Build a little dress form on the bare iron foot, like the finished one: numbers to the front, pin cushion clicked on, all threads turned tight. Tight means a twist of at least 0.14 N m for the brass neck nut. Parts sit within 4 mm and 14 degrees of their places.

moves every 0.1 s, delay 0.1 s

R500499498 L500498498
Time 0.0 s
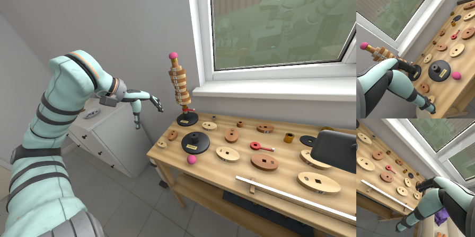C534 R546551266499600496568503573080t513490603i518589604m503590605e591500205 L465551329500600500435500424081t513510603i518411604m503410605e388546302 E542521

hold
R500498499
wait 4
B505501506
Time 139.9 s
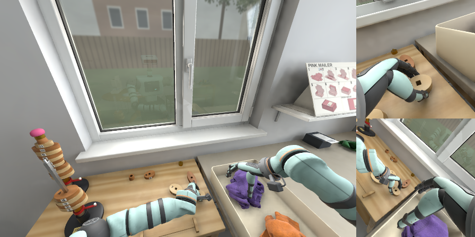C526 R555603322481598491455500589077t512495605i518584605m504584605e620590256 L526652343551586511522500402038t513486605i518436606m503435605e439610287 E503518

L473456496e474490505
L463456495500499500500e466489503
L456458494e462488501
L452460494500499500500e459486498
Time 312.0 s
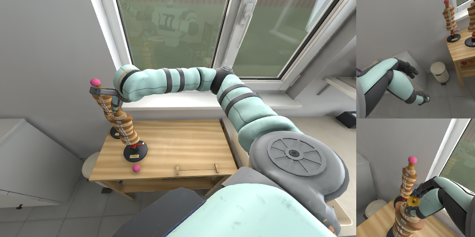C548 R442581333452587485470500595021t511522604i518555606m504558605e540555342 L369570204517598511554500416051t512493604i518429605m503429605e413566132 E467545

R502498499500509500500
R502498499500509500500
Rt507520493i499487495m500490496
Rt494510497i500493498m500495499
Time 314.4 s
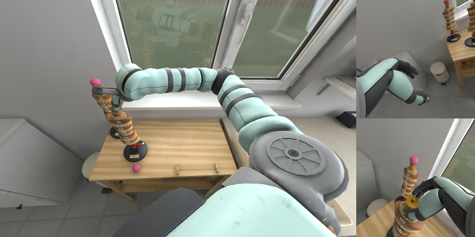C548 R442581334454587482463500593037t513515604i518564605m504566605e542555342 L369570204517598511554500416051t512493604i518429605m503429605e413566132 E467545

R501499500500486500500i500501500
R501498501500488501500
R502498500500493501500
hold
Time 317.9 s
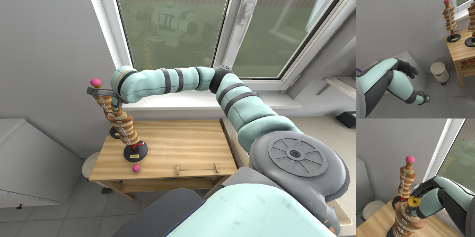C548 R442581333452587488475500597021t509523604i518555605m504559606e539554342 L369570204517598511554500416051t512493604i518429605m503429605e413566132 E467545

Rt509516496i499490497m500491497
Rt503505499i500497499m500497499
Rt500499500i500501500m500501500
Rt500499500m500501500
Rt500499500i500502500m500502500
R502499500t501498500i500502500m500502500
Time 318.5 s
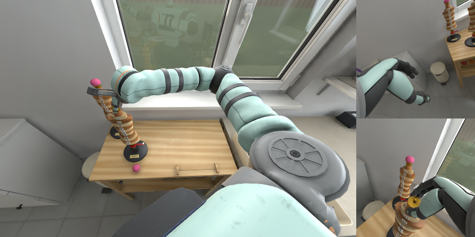C548 R442581333451587488476500597025t508521604i519557606m504560606e539554342 L369570204517598511554500416051t512493604i518429605m503429605e413566132 E467545

Rt501495500i500506500m500505500
Rt503488500i499512499m500509499
Rt503491500i499510499m500507499
Rt503494500i499506500m500503499
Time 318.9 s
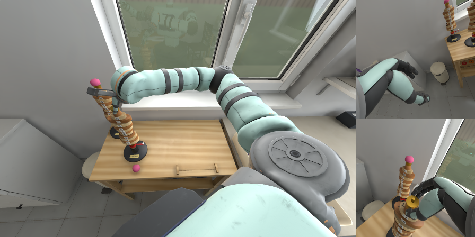C548 R442581333451587488476500597036t509516604i518563606m504565606e539554342 L369570204517598511554500416051t512493604i518429605m503429605e413566132 E467545

Ri500501500
hold
hold
hold
R501485500t501495500i500505500m500505500
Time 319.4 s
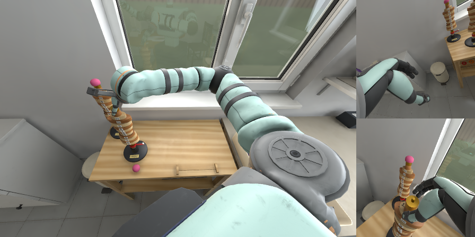C548 R442581333451587488476500597046t512510604i518569605m504569605e539554342 L369570204517598511554500416051t512493604i518429605m503429605e413566132 E467545

R500472498500499499500
R493471489500495497500
R485479479501489495500
R479502469503483493500
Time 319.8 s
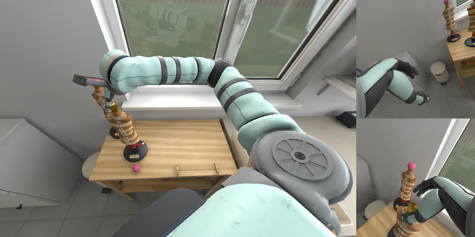C548 R439571330455588486471500596055t513505604i518573605m504573605e536548341 L368570204517598511554500416051t512493604i518429605m503429605e412566132 E467545

R477526464504480492500
R481540464505477491500
R488546466506475491500
R499551471507474492500
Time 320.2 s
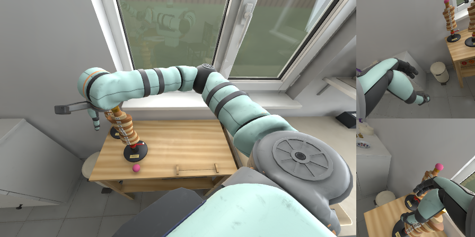C548 R431584315473594480442500581055t513505604i518573605m504573605e524552339 L369570204517598511554500416051t512493604i518429605m503429605e413566133 E467545

R508553476508474493500
R514555483509474493500
R518555489510474494500
R520556493509476495500
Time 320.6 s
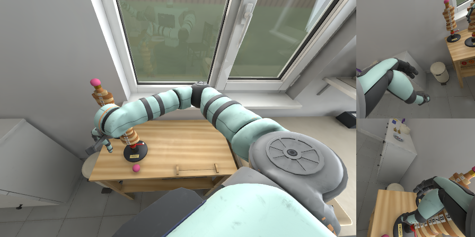C548 R434609306491599486415500552055t513505604i518573605m504573605e523566337 L369570204517598511554500416051t512493604i518429605m503429605e413566132 E467545

R520558496509478496500
R519558499508481497500
R518557502506485498500
R517557504504491499500
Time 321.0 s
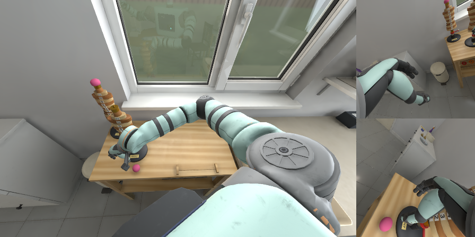C548 R442635305500600498403500523055t513505604i518573605m504573605e531579335 L369570204517598511554500416051t512493604i518429605m503429605e413566132 E467545

R516555504
R513546503e511521489
R510533503
R506517502
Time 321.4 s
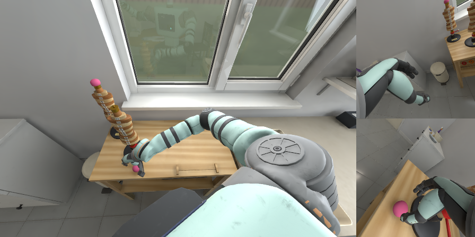C548 R448658307500600500402500518055t513505604i518573605m504573605e537591330 L369570204517598511554500416051t512493604i518429605m503429605e412566132 E467545

hold
hold
hold
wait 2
R500498500
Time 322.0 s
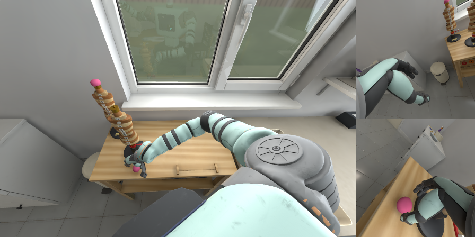C548 R449661307500600500402500518055t513505604i518573605m504573605e538593329 L369570204517598511554500416051t512493604i518429605m503429605e413566133 E467545

hold
hold
hold
R501504499t500501500i500499500m500499500
R501509499t500503500i500497500m500497500
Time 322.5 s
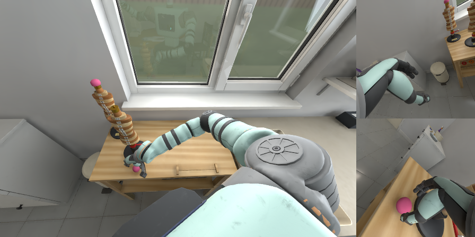C548 R449660307500600500402500518055t513505604i518573605m504573605e537593329 L369570204517598511554500416051t512493604i518429605m503429605e413566133 E467545

R501513499t500506500m500499500
R501514500t500503500i500497500m500498500
R501510500t500502500m500499500
R501505500t500506500i500495500m500497500
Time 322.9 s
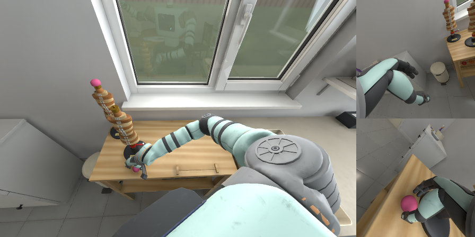C548 R449666307500600500402500518049t513509604i518571605m504572605e537596327 L369570204517598511554500416051t512493604i518429605m503429605e413566133 E467545

Rt500502500i500498500m500498500
Rt500503500i500498500
Rt500508500i500495500m500496500
Rt500504500m500495500
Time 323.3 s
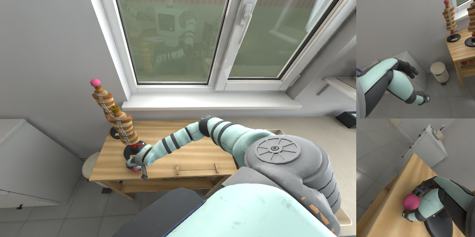C548 R449668307500600500402500518043t513513604i518567605m504569605e537597326 L369570204517598511554500416051t512493604i518429605m503429605e413566133 E467545

R501499500t500504500i500495500m500495500
Rt500498500i500501500m500495500
Ri500501500m500495500
Ri500499500m499500500
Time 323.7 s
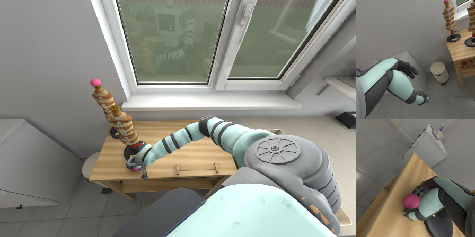C548 R448668307500600500402500518037t513515604i518565605m504564605e537597326 L369570204517598511554500416051t512493604i518429605m503429605e413566133 E467545

Rt500508499i500495499m500499499
Rt500514498i500492499m500498499
Rt500509499i500495499
Rt501509498i499494499m500496499
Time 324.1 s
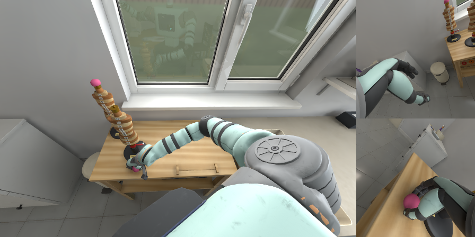C548 R449668307500600500402500518034t513516604i518563605m503563605e537597326 L369570204517598511554500416051t512493604i518429605m503429605e413566133 E467545

Rt501510498i499493499
Rt501511498i499492499m500495499
hold
R501497499t501512498i500491499
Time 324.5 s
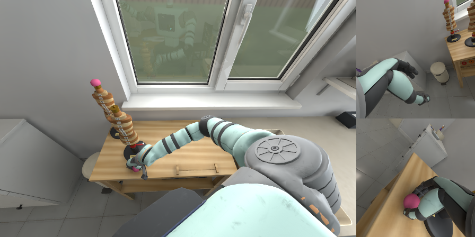C548 R449668307500600500402500518033t513516604i517563605m503563605e537597326 L369570204517598511554500416051t512493604i518429605m503429605e413566133 E467545

R501486499
R501471500t501513498
R499458499
R496449497t501514497i499491498m501495499e494474515
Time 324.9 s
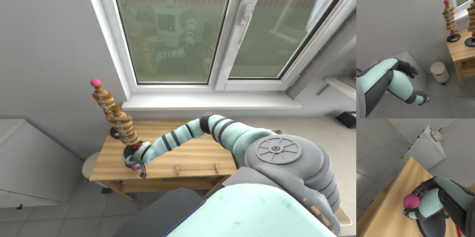C548 R448659307500600500402500518033t513516604i518562605m503563605e537594328 L369570204517598511554500416051t512493604i518429605m503429605e413566133 E467545

R489445495t501516497i499490498m501494499e486470514
R484444493e480470511
R480444493500501500500e476469509
R480444495
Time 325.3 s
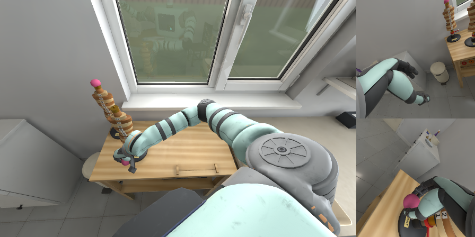C548 R442636304500600500402500518033t513517604i517562605m504562605e532582334 L368570204517598511554500416051t512493604i518429605m503429605e412566133 E467545

R480443497
R481443499
R483443504
R486443509499501500500
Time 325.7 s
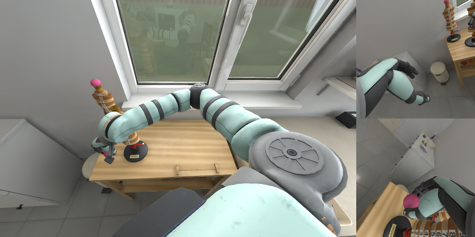C548 R433611304500600500402500519033t513517604i517562605m504562605e522567336 L369570204517598511554500416051t512493604i518429605m503429605e413566133 E467545

R490444516
R495446524
R502452533
R509458540
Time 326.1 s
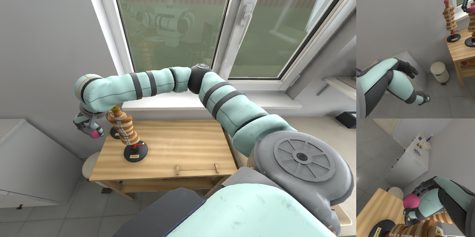C548 R429588312500600499402500520033t513517604i517562605m504562605e520551338 L369570204517598511554500416051t512493604i518429605m503429605e413566133 E467545

R514464545501501500500
R517471545
R515479538
R512487528
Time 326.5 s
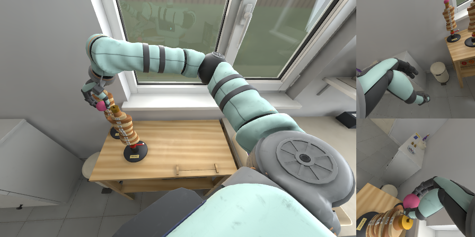C548 R435573331500600500402500521033t513517604i517562605m504562605e528543340 L369570204517598511554500416051t512493604i518429605m503429605e413566132 E467545

R508493515
hold
R501499500
hold
